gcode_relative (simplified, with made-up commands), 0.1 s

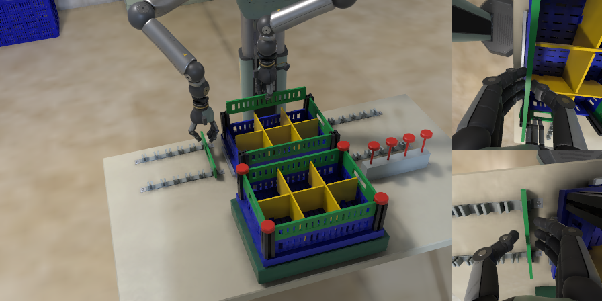R 442 -334 87, 0 0 -100, -15 99 0, 26, tips 0 -23 145, 23 21 147, 0 21 146, -23 21 147. L 356 -67 195, -7 0 -100, 99 15 -7, 2, tips 0 13 144, 23 -7 146, 0 -7 146, -23 -7 146. Base. Camera 1978 -348 1314, -76 5 -65, 11 99 -6

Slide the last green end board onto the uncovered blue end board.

T1 G91 G1 X0.4 Y0.4 Z-6.7 A0.0 B0.0 C0.2 S17.4
T1 M100 (thumb) 0.0 1.6 0.0
T1 M100 (index) 0.0 -1.6 0.0
T1 M100 (middle) 0.0 -1.5 0.0
T1 M100 (ring) 0.0 -1.5 0.0
T2 G91 G1 X0.0 Y-0.3 Z-9.0 A0.0 B0.0 C0.0 S0.0
